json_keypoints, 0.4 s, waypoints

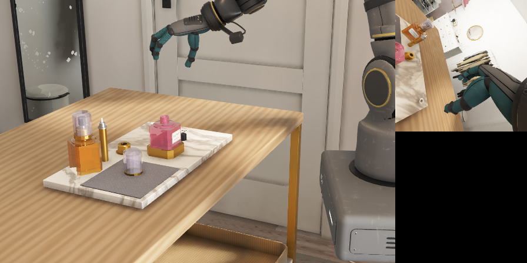R 488 -279 1005, 39 -25 -89, 91 25 33, 63, tips 13 1 105, 20 74 106, 5 78 105. Camera 304 1022 1298, 9 -94 -33, -100 -9 -2
{"arm": {"points": [442.0, -248.5, 1111.8, 450.8, -289.3, 991.9, 526.2, -268.7, 1019.0], "thumb": [12.9, 0.7, 104.6], "index": [19.9, 74.1, 105.6], "middle": [5.3, 77.8, 105.3]}}

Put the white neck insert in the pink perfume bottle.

{"arm": {"points": [503.7, -285.9, 1043.9, 494.8, -301.9, 922.4, 545.6, -290.3, 928.5], "thumb": [12.9, 18.0, 104.6], "index": [19.9, 62.5, 105.6], "middle": [5.3, 63.5, 105.4]}}
